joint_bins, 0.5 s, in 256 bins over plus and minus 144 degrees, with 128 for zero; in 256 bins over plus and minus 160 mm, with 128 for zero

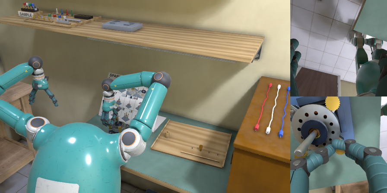R joints 153 53 -99 117 -54 73 111, 366 -25 981, -3 1 -100, -90 43 3, 4, tips 0 -13 144, 12 -3 140, -12 19 147. L joints 124 109 -54 121 -51 115 -37, 319 341 1095, 0 0 -100, 0 -100 0, 126, tips 0 75 145, 12 -74 147, -12 -74 147. Torso joints 377. Camera -834 -500 1815, 86 20 -46, 22 -98 0

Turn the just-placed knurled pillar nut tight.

124 127 134 127 126 133 97 67 128 120 130 128 150 132 128 129 127 128 128 128 128 128 128 128 255 128 128 128 128 128 128 128 128 128 127
